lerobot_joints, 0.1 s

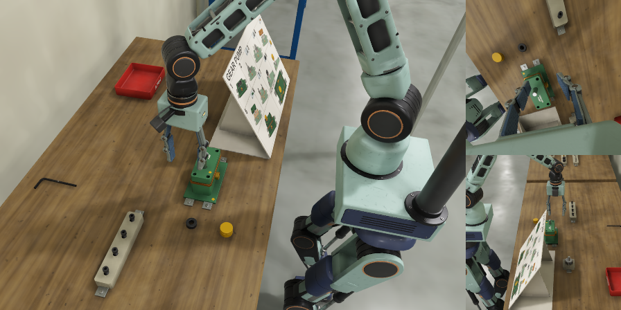R joints 19 27 38 109 -21 50 -55, 479 95 140, 2 1 -100, 99 -10 2, 67. Torso joints 409. Base. Camera 254 703 822, 12 -68 -72, -98 -21 3
{"j1.pos": 19.2, "j2.pos": 26.8, "j3.pos": 38.4, "j4.pos": 108.9, "j5.pos": -21.1, "j6.pos": 50.4, "j7.pos": -54.7, "grip.pos": 49, "t1.pos": 408.5, "forward.pos": 0.0, "left.pos": 0.0, "turn_left.pos": 0.0}

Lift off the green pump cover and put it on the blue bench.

{"j1.pos": 25.6, "j2.pos": 22.8, "j3.pos": 40.0, "j4.pos": 115.0, "j5.pos": -19.5, "j6.pos": 48.2, "j7.pos": -62.6, "grip.pos": 49, "t1.pos": 408.5, "forward.pos": -0.1, "left.pos": -0.1, "turn_left.pos": 0.0}
